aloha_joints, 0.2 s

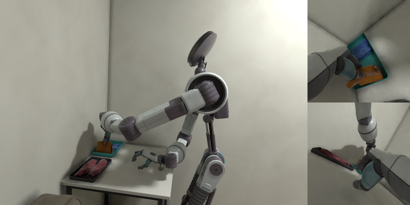R joints 22 21 -81 110 -68 -98 90, 427 42 63, 69 -20 -70, 67 -20 72, 44, tips 21 26 154, 30 90 155, 6 90 155. L joints 69 7 -70 65 -118 61 146, 756 -167 104, 14 18 -97, -17 97 16, 0, tips 22 -48 155, 34 -65 156, 6 -63 155. Torso joints 553. Base. Camera 111 1401 704, 16 -98 -14, -98 -17 6
[1.209, 0.126, -1.222, 1.132, -2.056, 1.063, 2.556, 0.00, 0.022, -0.048, 0.155, 0.034, -0.065, 0.156, 0.006, -0.063, 0.155, 0.391, 0.363, -1.412, 1.929, -1.190, -1.711, 1.565, 0.37, 0.021, 0.026, 0.154, 0.030, 0.090, 0.155, 0.006, 0.090, 0.155, 0.553, 0.000, 0.000, 0.000]

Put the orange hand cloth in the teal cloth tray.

[1.207, 0.077, -1.228, 1.060, -2.054, 1.053, 2.538, 0.00, 0.025, -0.077, 0.144, 0.029, -0.046, 0.148, 0.007, -0.055, 0.151, 0.391, 0.363, -1.411, 1.929, -1.189, -1.711, 1.565, 0.37, 0.021, 0.026, 0.154, 0.030, 0.090, 0.155, 0.006, 0.090, 0.155, 0.552, 0.000, 0.000, 0.000]
